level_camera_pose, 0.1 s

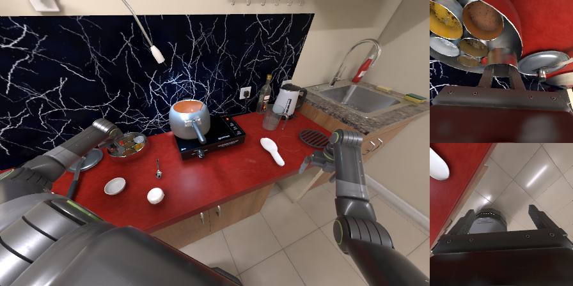R 446 533 364, 0 100 0, 92 0 -39, 110. L -540 528 551, -43 82 39, -68 0 -74, 30. Camera 1417, 0 68 73, 100 0 0
R611633341500600500592500461110 L365632388457582539432500426030

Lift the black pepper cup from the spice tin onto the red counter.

L374626387462587531439502421045
